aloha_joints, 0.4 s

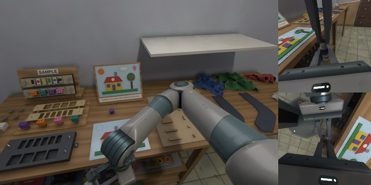R joints 76 9 -96 139 -109 97 26, 313 7 838, 6 1 -100, 97 23 6, 15. L joints 54 43 -126 140 -41 -51 -97, 320 2 774, 42 -80 -42, -88 -47 0, 27. Torso joints 669. Base. Head -12 39. Camera 138 -16 1406, 76 -16 -63, -21 -98 0
[0.943, 0.749, -2.206, 2.452, -0.721, -0.892, -1.697, 0.21, 1.321, 0.161, -1.677, 2.419, -1.895, 1.688, 0.452, 0.12, 0.669, 0.000, 0.000, 0.000, -0.208, 0.680]

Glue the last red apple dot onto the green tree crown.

[0.944, 0.749, -2.205, 2.454, -0.719, -0.892, -1.696, 0.00, 1.337, 0.197, -1.640, 2.355, -1.818, 1.652, 0.344, 0.07, 0.669, 0.000, 0.000, 0.000, -0.208, 0.680]
